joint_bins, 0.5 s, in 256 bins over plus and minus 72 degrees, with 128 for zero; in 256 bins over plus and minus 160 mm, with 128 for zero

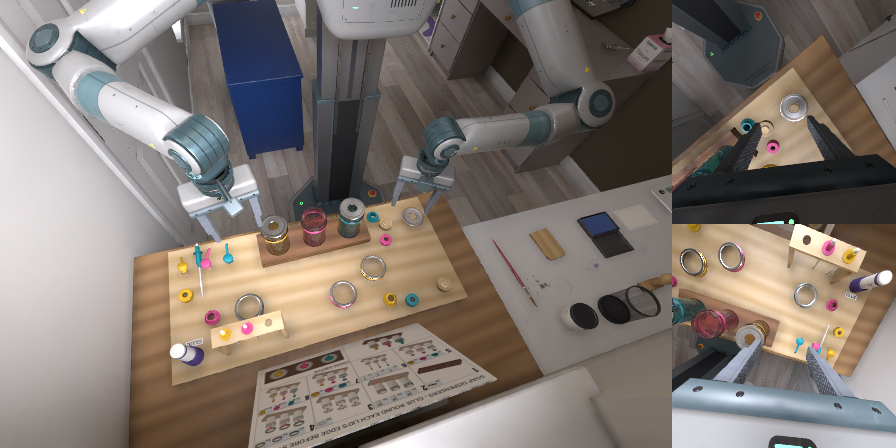R joints 40 64 -50 119 70 -94 32, 478 -391 1049, 0 0 -100, 26 -97 0, 84. L joints 54 28 -90 118 54 -90 65, 417 72 935, 0 0 -100, 42 91 0, 84. Torso joints 929. Base. Camera 838 -274 1656, -47 15 -87, 20 98 5

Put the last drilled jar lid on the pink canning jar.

128 128 128 128 128 128 128 168 126 131 127 127 125 132 125 168 128 128 128 128
